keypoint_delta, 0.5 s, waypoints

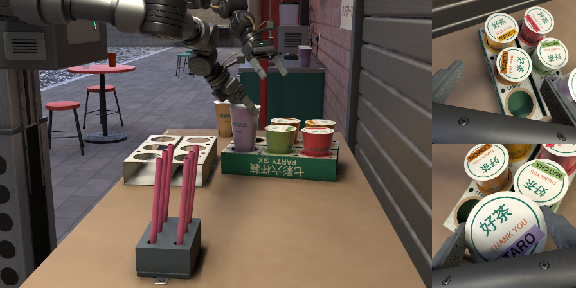R 91 277 1561, 62 73 29, 43 0 -90, 93. L 188 190 1726, 49 74 -46, -68 0 -73, 104. Base. Camera 469, 0 24 97, 100 0 0

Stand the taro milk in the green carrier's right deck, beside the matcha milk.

R500556499502500497499500505 L500500500 B500500500
